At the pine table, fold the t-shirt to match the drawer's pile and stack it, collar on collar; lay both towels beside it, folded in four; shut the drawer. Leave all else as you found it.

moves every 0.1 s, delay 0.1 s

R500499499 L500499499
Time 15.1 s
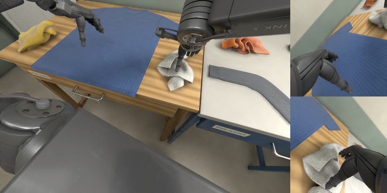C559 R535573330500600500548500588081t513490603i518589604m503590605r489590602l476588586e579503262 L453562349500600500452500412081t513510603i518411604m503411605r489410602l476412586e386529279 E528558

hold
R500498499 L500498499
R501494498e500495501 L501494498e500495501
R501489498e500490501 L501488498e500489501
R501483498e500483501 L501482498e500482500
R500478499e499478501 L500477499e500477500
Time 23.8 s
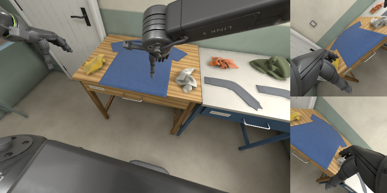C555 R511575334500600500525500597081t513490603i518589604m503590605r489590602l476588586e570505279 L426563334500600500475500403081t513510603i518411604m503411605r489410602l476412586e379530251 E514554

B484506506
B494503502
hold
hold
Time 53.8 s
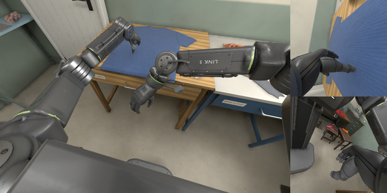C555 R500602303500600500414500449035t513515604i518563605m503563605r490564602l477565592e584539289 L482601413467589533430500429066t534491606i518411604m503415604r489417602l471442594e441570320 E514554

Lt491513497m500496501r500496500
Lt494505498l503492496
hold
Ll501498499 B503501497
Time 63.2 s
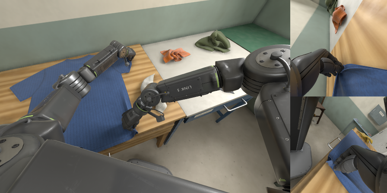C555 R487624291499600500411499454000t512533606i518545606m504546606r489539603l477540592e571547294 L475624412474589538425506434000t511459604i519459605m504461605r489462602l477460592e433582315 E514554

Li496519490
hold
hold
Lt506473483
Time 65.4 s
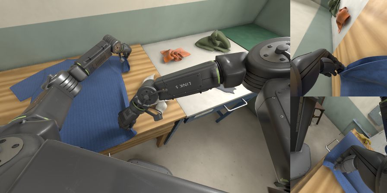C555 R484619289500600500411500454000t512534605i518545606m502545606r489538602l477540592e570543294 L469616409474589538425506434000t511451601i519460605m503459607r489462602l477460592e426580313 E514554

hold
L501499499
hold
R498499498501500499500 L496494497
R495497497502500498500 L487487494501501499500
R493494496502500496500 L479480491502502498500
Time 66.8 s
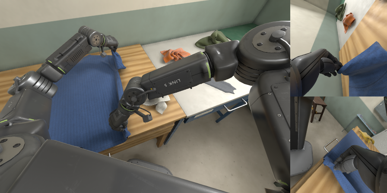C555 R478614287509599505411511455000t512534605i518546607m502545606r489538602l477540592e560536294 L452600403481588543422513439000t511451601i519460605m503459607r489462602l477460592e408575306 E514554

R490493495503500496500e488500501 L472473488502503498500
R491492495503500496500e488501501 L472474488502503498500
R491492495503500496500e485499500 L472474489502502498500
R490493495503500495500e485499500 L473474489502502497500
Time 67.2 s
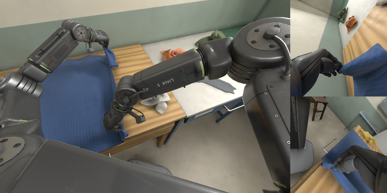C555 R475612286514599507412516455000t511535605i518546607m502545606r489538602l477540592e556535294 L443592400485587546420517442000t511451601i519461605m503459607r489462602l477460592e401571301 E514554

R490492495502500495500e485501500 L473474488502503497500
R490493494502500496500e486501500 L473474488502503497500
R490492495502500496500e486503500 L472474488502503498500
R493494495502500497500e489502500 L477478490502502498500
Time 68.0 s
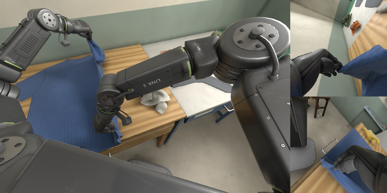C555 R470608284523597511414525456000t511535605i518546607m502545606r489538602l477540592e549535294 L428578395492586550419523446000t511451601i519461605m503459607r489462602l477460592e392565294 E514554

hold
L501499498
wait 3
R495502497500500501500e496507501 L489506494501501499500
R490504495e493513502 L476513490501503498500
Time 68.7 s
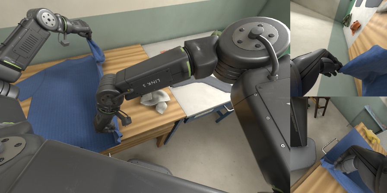C555 R470608284523597512414526456000t511535605i518546607m502545606r489538602l477540592e548535294 L428578395492586550419523446000t511451601i519461605m503459606r489462602l477460592e392565293 E514554

R486506493499500502500e491518503 L466519487502503496500
R485506493499500502500e491519503 L462521486502504495500
R485507493499500502500e490518502 L462521485502504495500
R485507493499500502500e489517501 L463521485502504496500
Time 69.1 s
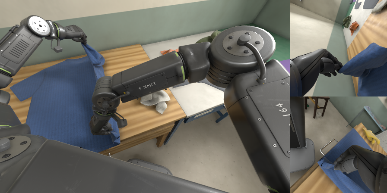C555 R466610283522597511414524456000t511535605i518546607m502545606r489538602l477540592e546539295 L419584392497586552418527450000t511451601i519461605m503459606r489462602l477460592e388565287 E514554

R485507493499500502500e490520501 L463521485502503496500
R486507493499500503500e491520501 L463522486502503496500
R488507494e493520501 L467523487502503496500
R490507495e493517500 L472525489502502497500
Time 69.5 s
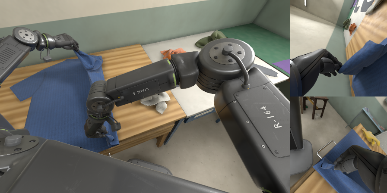C555 R461612281519598509413522455000t511535605i518546607m502545606r489538602l477540592e543545295 L407591387503584554417533454000t511451601i519461605m503459606r489462602l477460592e384564281 E514554

R492507496500500502500e495518500 L476526490502501498500
R493508496499500502500e496518500 L477527490502501498500
R493507496499500503500e497519500 L477526490e501509499
R493508496e497519499 L478526490501501498500e504515499
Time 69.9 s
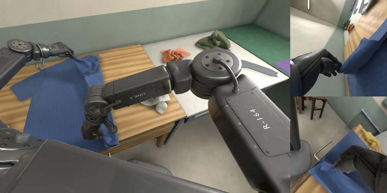C555 R457615280517598509413519455000t511535605i518546607m502545606r489538602l477540592e541550296 L398600384507583555418536456000t511451601i519461605m503459606r489462602l477460592e383566279 E514554

R493508496499500502500e496520499 L478527490501501498500e505516503
R493508496499500502500e495521498 L478528490502501498500
R493507496e497519498 L478527490502501499500
R494508496500500502500e497517498 L478526491502501499500
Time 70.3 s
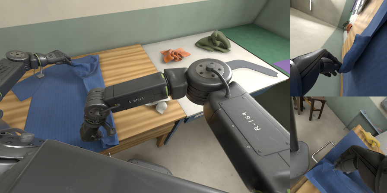C555 R455618279515599507412517455000t511535605i518546607m502545606r489538602l477540592e540557295 L390609382510582557418539458000t511451601i519461605m503459606r489462602l477460592e384571279 E514554

R494508496500500502500e495519497 L478527490501501498500
R494507496499500502500e496518497 L479525491501501498500
R495505497e495514497 L486518493501501499500
hold
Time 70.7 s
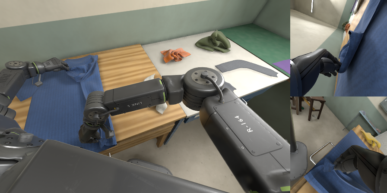C555 R452620278513599507412515455000t511535605i518546607m502545606r489538602l477540592e539563295 L382618379513580558419542460000t511451601i519461605m503459606r489462602l477460592e388576282 E514554

hold
hold
hold
L501499498
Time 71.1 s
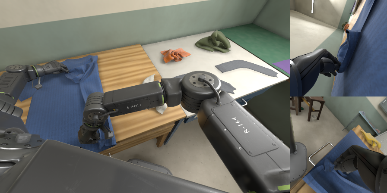C555 R452621278513599506412514455000t511535605i518546607m502545606r489538602l477540592e539565294 L380621379514580558418542461000t511451601i519461605m503459606r489462602l477460592e389578283 E514554

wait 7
R503500499 L504499500
R506500500501500499500e504505500 L507499502
R508500501e503510499 L510500504
R508500502501500498500e504511499 L511500505
R508500502501500498500e504510499 L511500505
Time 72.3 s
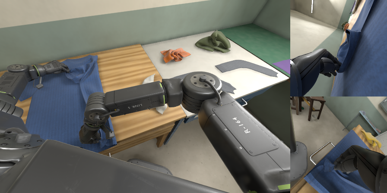C555 R453621278513599507412515455000t511535605i518546607m502545606r489538602l477540592e540566294 L382621380513580558418542461000t511451601i519461605m503459606r489462602l477460592e389578283 E514554

R507501502501500498500e504508499 L510499505
R506500501e502506499 L508499503
R503500500
hold
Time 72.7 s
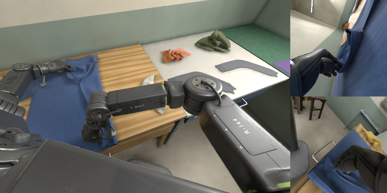C555 R455621279515599507412517455000t511535605i518546607m502545606r489538602l477540592e542568294 L385621382514580558418542461000t511451601i519461605m503459606r489462602l477460592e390579284 E514554

hold
hold
hold
R502496499e500504499 L511485501500500501500
R503493499e501505499 L521471503499499502500
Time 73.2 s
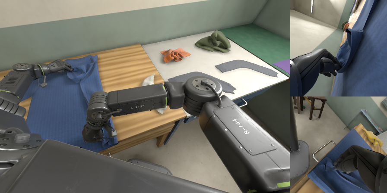C555 R455622279515599508412517455000t510537605i518544606m502545606r489538602l477540592e542569294 L385621382514580558418542461000t511451601i519461605m503459606r489462602l477460592e390579284 E514554

R504491499e503506499 L529461504498499502500
R505490500e502506499 L533458504498498502500
R504489501 L534457505498498502500
R505489501 L534457506498498503500
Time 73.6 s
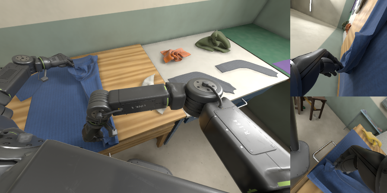C555 R456619279515599508412517455000t510537605i518544606m502545606r489538602l477540592e543571294 L393611384511582557418539459000t511451601i519461604m503459606r489462602l477460592e386573280 E514554

R508488502501500499500 L534458507498498504500
R513487503502500498500 L536458509498497504500
R516485504502500497500e510482505 L537459510498496505500
R518484505502500497500 L538460511498496505500
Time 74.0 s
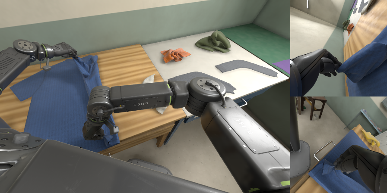C555 R458616280516598508413518455000t510537605i518544606m502545606r489538602l477540592e545569294 L404598386505584555417535455000t511451601i519461604m503459606r489462602l477460592e384566280 E514554

R518484505501500496500t508534480 L538460512498496505500
R518484505502500496500 L537460512498496505500
R518485505502500496500e510482503 L537460512498495505500
R518486505502500497500e512480503 L537463511498495505500
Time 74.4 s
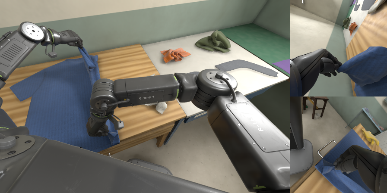C555 R464610282520597510413523456000t510537605i518543606m502545606r489538602l477540592e548563296 L415585390498585552418528451000t511451601i519461604m503459606r489462602l477460592e386564285 E514554

R518494505e514487502 L536480511498495506500
R518503506e515499500 L535500511497496506500
R518510506e514506499 L534515512497496505500
R516512505e514507499 L531520510497497504500
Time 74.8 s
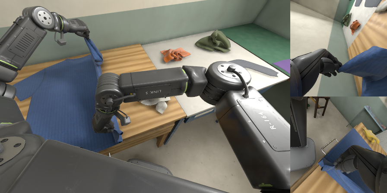C555 R470608284523597512414525456000t510537605i518543606m502545606r489538602l477540592e553559296 L427578394490586549419521446000t511451601i519461604m503459606r489462602l477460592e392564293 E514555

R508506501 L517511504499499502500
R498497498 L501498498501501499500
R490490495 L488488493503503497500
R488489494 L484485492504503495500
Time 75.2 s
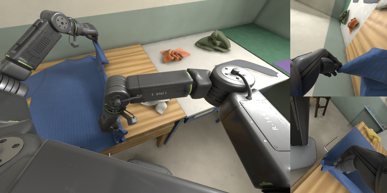C555 R473610285523597512414525456000t510537605i518543606m502545606r489538602l477540592e555560296 L433582396486587547419518444000t511451601i519461604m503459606r489462602l477460592e395566297 E514554

R491491495 L488488494
hold
hold
hold
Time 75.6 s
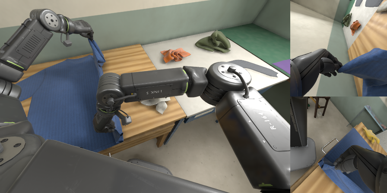C555 R470608284523597512414526456000t510537605i518543606m502545606r489538602l477540592e553559296 L429579395491586550419523446000t511451601i519461604m503459606r489462602l477460592e393565294 E514554

L500499498
hold
hold
hold
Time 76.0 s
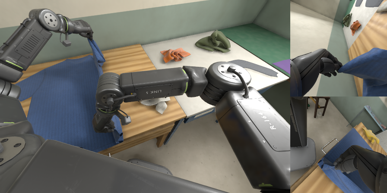C555 R470607284523597512414526456000t510537605i518543606m502545606r489538602l477540592e552559296 L429579395491586550419523446000t511451601i519461604m503459606r489462602l477460592e392565294 E514554

hold
R500500498 L500500498
R498503497 L492508495501501499500
R495505496500500501500 L484517492501502498500
R493507496499500501500 L477524489502502497500
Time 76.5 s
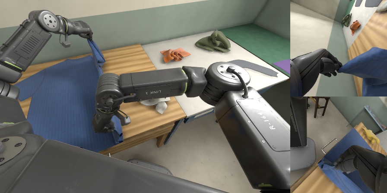C555 R469608284523597512414526456000t510537605i518543606m502545606r489538602l477540592e552559296 L428580394492586550419524447000t511451601i519461604m503459606r489462602l477460592e392565293 E514554

R492508495499500502500 L474526488502502497500
R493509495 L474527488502503497500
R493509495 L474527488502503497500
R493509495500500502500 L474527488502503497500
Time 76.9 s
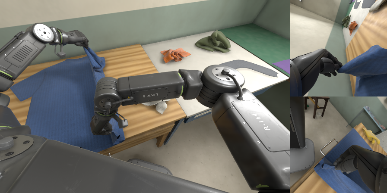C555 R467611283521597511414524456000t510537605i518543606m502545606r489538602l477540592e550561296 L420589391497585553418528450000t511451601i519461604m503459606r489462602l477460592e388566287 E514554

R492509495499500502500 L474527488502502497500
R492509495499500502500 L474527487502502497500
R492508495 L474527488502502496500
R493508495500500502500 L474527488502502496500
